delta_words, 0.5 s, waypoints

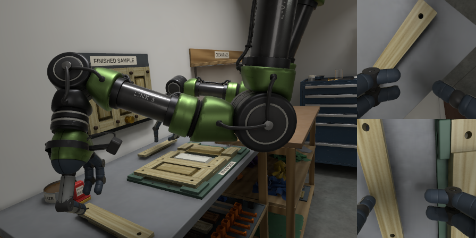R -69 278 979, 0 100 0, 83 0 -56, 65, tips 0 -65 146, 12 18 129, -12 18 129. L -193 228 418, 1 98 17, -6 17 -98, 37, tips 0 27 130, 12 -27 131, -12 -26 130. Base. Camera 320, -2 19 98, 100 9 0

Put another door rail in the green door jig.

R left 20 up 1 away 14 tipaway 0 close 9t500522497i500512501m500512502 L right 0 close 1t500500500i500500500m500500500 B500500500
